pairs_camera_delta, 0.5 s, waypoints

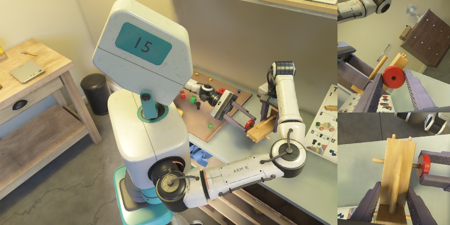R 398 47 998, 12 70 70, -55 -54 63, 52. L 320 45 1017, 56 54 -63, -49 83 26, 47. Base. Camera 987, -12 -70 -70

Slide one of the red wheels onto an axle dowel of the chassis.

R: position x=+0 y=+0 z=+0 rotation rx=+0.1 ry=+0.1 rz=+0.1 grip=-10 | L: position x=+6 y=+6 z=-8 rotation rx=+0.0 ry=+0.1 rz=+0.1 grip=-10
